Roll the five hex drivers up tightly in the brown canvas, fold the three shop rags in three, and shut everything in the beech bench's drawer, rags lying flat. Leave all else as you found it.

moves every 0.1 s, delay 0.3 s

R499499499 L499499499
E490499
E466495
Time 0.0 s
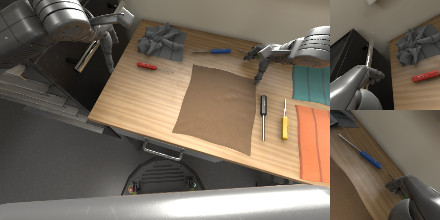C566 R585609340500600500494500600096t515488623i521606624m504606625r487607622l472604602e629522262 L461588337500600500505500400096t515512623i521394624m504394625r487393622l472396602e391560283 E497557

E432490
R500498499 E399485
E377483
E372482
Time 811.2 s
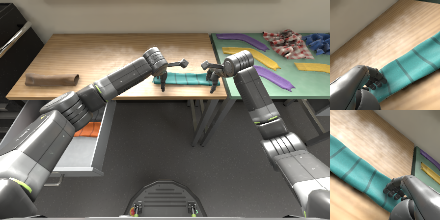C557 R556631370495600495500505600071t515504624i521589625m504590625r487590622l473588610e588606280 L499631373506600495500495400070t515496624i521411625m504410625r487410622l473412610e433586301 E500552

R500501483500500500500 L500500480
R500501482502500500500 L500501480501500500500m501501500
R500502482503500500500m499497501 L499501480504500500500
R500503483506500500500 L499502481507500500500m500502500
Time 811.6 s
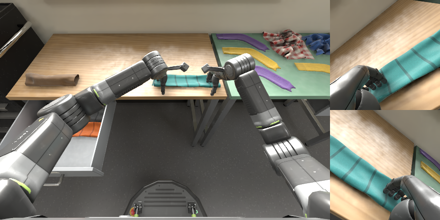C557 R556631366495600496500504600071t515504624i521589625m504591625r487590622l473588610e591608276 L499631367505600495500495400070t515496624i521411625m504410625r487410622l473412610e430589300 E500552

R500504484509500500500 L499503483509500500500m500502500
R500505484511500500500 L500504484511500500500
R500505484512500500500 L500504485512500500500
R499505485512500500500m501498500 L500504486513500500500
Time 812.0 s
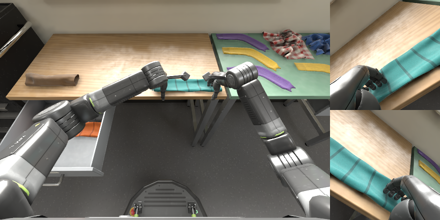C557 R556631360495600502500498600071t515504624i521589625m504590625r487590622l473588610e593611270 L499631360505600502500501400070t515496624i521411625m505410625r487410622l473412610e427592297 E500552

R499505486512500500500 L500504486513500500500
R499505487511500500500 L500504488511500500500
R499504489510500500500m500498500 L500504490509500500500m499500500
R499503492507500500500 L499503493507500500500
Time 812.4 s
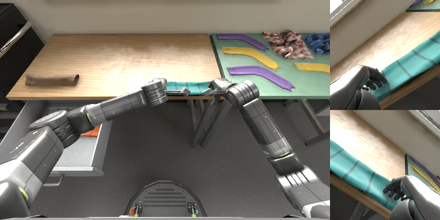C557 R556633355495598521500479598071t515504624i521589625m504590625r487590622l473588610e597617254 L499633354505598521500521402070t515496624i521411625m504411625r487410622l473412610e422598291 E500552

R500502495504500500500 L499502495504500500500
L499501498502500500500
hold
Rm500497500
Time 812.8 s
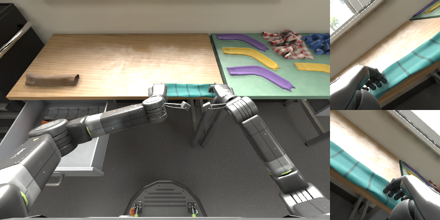C557 R556635352495594533500467594071t515504624i521589625m504590625r487590622l473588610e598619247 L499635352505594533500533405070t515496624i521411625m504411625r487410622l473412610e421601289 E500552

Lm501500500
R499500500500500500500t500503500i500497500m500496500r500498500l499502500 Lt500497500i500503500m501503500r500503500l499499500
R499501500503500500500t500505500m500498500r500494500l499498500 L500500500503500500500t500495500i500502500m500501500r500506500l499502500
R499502500506500501500t500502500m500498500r500498500l499500500 L500501500506500500500t500498500m500502500r500502500l500499500
R500502499507500501500t500502500i500499500m500499500r500495500l500497500 L500501499507500500500t500498500i500501500r500504500l500503499
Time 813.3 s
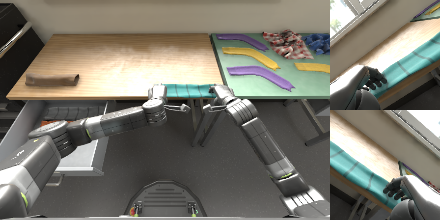C557 R556635351495594535499465594070t515505624i521589625m504589625r487590622l473588609e598619246 L499635351505594534500534406069t515495624i521411625m504411625r487411622l473412610e421602288 E500552

R499502500507500500500t500507500i500496500m500497500r500496500l500497500 L499501499507500500500t500493500i500504500m500503500r500504500
R499501500507500500500t500504500i500495500m500495500 L499501500507500500500t500496500i500505500m500505500r500503500
R499500500507500500500t500504500i500495500m500495500r500496500l500497499 L500501500507500500500t500495500i500505500m500505500r500504500l500503500
R500501500508500500500t500502500i500495500m500495500 L500500500508500500500i500505500m500505500l500502500
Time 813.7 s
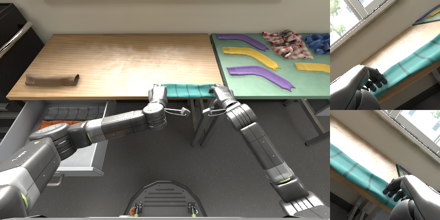C557 R556636352495591542500458591065t515508624i521587625m504588625r487584622l473586610e597620243 L499635352505591542500542409064t515492624i521413625m504412625r487415622l473415609e421603287 E500552

R499500500508500500500t500504500i500495500m500495500r500496500l500497500 L500500499508500499500t500496500i500505500m500505500r500505500l500504500
R499500500508500500500t500504500i500495500m500495500l500498500 L499500500507500500500t500497500i500504500m500505500
R500500500507500500500t500504500i500495500m500495500r500496500l500496500 L499500500507500500500t500496500i500505500m500505500r500504500l500504500
R500500501507500500500t499504500i500496500m500495500 L500500501507500500500t500496500m500505500l500503500e500501499
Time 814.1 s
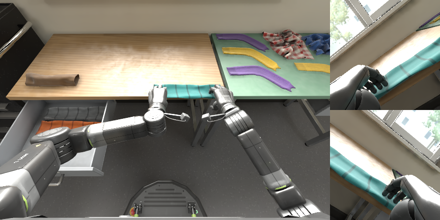C557 R556636352495585553500447585053t515514624i521580625m504583625r487579622l473581609e593623237 L500636352505585553500553415051t515486624i521421625m504419625r487421622l473419609e420605284 E500552

R499500502507500500500t499504500i500495500m500495500r500495500l500495500 L500501501508500500500m500501500r500505500l500505500
R499500502508501500500t500504500i500496500m500495500 L500500502508500500500t500491499i500505500m500502500r500505500l500505500
R500500502508501500500t500501500i500499500m500499500r500495500l500495500 L500500502507500500500t500497500i500505500m500504500r500504500l500505500
R500500502507500500500t501507498i500496499m500498499r500495500l500496500 L499499502507500500500t500497500i500504500m500505500r500503500
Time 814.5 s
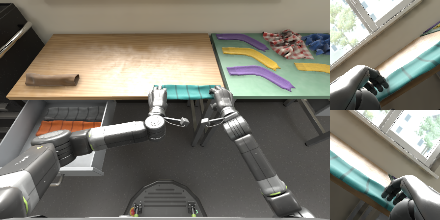C557 R556636353495579561499438579042t515519624i521575625m504577625r487575622l473577609e590625233 L499636353505579562500562421041t515481624i521425625m504424625r487425622l473423609e420606283 E500552

R500499502507500500500t500504500i500495500m500495500r500495500l500496500 L499499502507500499500t500497500i500505500m500505500r500504500l500504500
Rt500503500 Lm500505500
R499498501t500502501i500496500m500496500r500496500l500496500 L500498502502500500500t500499500i500502500m500501500r500505500l500505500
R499497502t500503500i500495500m500495500 L500497502t500494499i500504499m500502500r500505500l500505500
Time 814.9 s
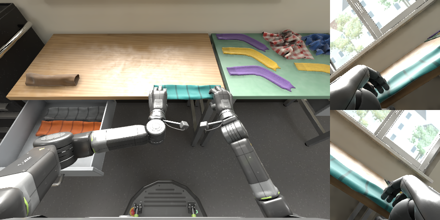C557 R556636354495572570500430572032t515525624i521570625m504573625r487569622l472571609e583627229 L499636354505572569500569428031t515476624i521431626m504429625r487431622l473429609e421608282 E500552

R499497502t500504500i500495500m500495500r500495500l500495500 L500497502t500497500i500506500m500505500r500504500
R500497502t500504500i500495500m500495500 L499497501t500497500
R500497501t500504500i500495500m500494500r500495500l500495500 L499497501t500498501i500504500m500505500r500504500l500504500
R500497500t500504500i500495500m500494500l500497500 L499497500t500497501i500504500m500505500
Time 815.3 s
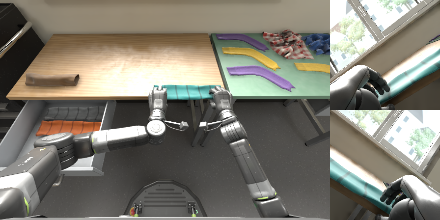C557 R556635355495571571500429571024t515527624i521565625m504567626r487565622l472566609e582628230 L500635355505571571500571429022t515471624i521436625m504433625r487436622l473435609e421608282 E500552

R500497498t499504500i500494500m500494500r500495500l500496500 L500497498t500496500i500505500m500505500r500505500l500504500
R500497497t499504500m500494499 L500497497t500495500m500505500
R499496497t500504500i500494499m500493499r500495500l500495500 L499496498t500496499i500503499m500501499r500505500l500505500
R499497498t500504500i500493499m500494499r500494499l500495500 L499496498t500489497i500506498m500503499r500505500l500506500
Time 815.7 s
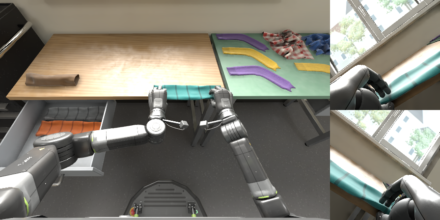C557 R556634355495571571500429571013t515532624i521560626m504561626r487559622l472561609e583627230 L500634355505571571500571429014t515469625i521440626m504439626r487441622l473439609e421607282 E500552

R500497498t500504500m500494500r500494499l500495500 L499497498t501484495i499509497m500505498r500505500
Rt500505500i500495500m500494500r501494500l500495500 Lt501485494i499509497
Rt500506500i500495500m500494500r501495500l501495500 Lt501488495
Rt500507500i500494499m500492499r500496500l501495500 Ll499501500
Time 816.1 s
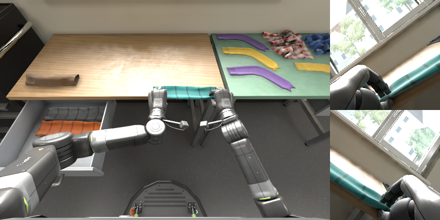C557 R556633355495571571500429571004t515536624i521554625m504556626r487553622l472556609e583627230 L500633354505571571500571429003t516462623i521444625m504442625r487446622l473444609e421607282 E500552

Rt500507499i499496499m500496498
Rt501515495i499492497m500493496 Li500509497m500503499l500501500
Rt502521492i498488495m501491495 Lt501488496
Rt502524491i498487495
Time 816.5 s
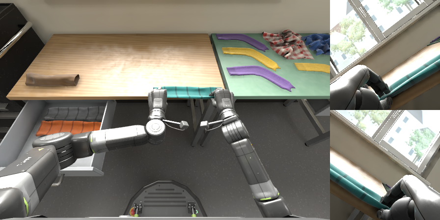C557 R556633354495570571500429571002t515536626i522552626m504553628r487548622l473549609e584627230 L499633354505570571500571429000t516459623i521444625m504444624r487448622l472446609e421607282 E500552

Lr500501500
Li499510497m500503499l500501500
Lt500488495
R500501500 L500499500r500501499
R500500500 L500498500499500500500t501487495i499511496m500504499
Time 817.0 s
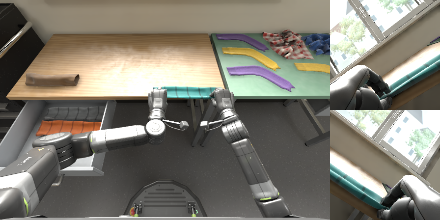C557 R556633354495570571500429571000t514536626i520550625m505553627r487548622l473549609e584627230 L500633354505570571500571429000t516459623i521444626m504445624r487449622l473447609e421607282 E500552

R500498500 L500497501r500501500
R499496500499500500500 L499495501499500500500l500501500
R499493500498499500500 L499492500499501500500r500501500
R499491500497499500500 L499490500498501500500e497493506
R499488499497500500500 L499489499496500500500
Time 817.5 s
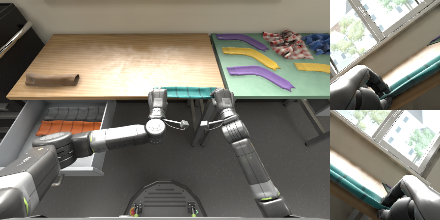C557 R556632354495571570500430571000t514536626i520550625m505553627r487547622l473549609e584627230 L500632354505571570500570429000t516460623i521445626m504445625r487450622l473448609e420607282 E500552

R499487498495500500500e515493510 L499488499494500500500
R498486498493500500500e518491514 L498486498493500500500
R498486498493500500500e516491515 L498486498493500500500
R498487498494500500500 L498488498494500500500
